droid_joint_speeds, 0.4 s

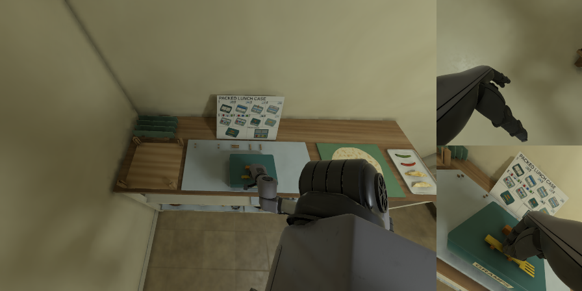R joints -48 12 114 -36 -56 89, 168 -407 125, 3 -4 -100, 48 -87 5, 0, tips 15 42 124, 21 51 125, 5 50 124, -11 40 66, -27 37 59. L joints -32 7 139 153 41 -159, 386 238 296, 52 30 -80, -83 -7 -56, 96, tips 15 12 123, 26 -105 124, 5 -106 125, -16 -106 122, -40 -102 103. Torso joints 795. Base. Camera 191 -60 953, 23 -45 -86, -89 -46 0

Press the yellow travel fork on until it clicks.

[0.03, -0.02, -0.08, -0.03, 0.05, 0.02, 1.00, -0.003, -0.029, 0.011, 0.002, 0.015, 0.006, 0.000, 0.010, 0.007, 0.000, -0.002, -0.009, 0.000, 0.000, -0.007, 0.00, 0.01, 0.00, 0.00, 0.01, 0.01, 0.00, 0.000, 0.000, 0.000, 0.000, 0.000, 0.000, 0.000, 0.000, 0.000, 0.000, 0.000, 0.000, 0.000, 0.000, 0.000, 0.000, 0.000, 0.000, 0.000]
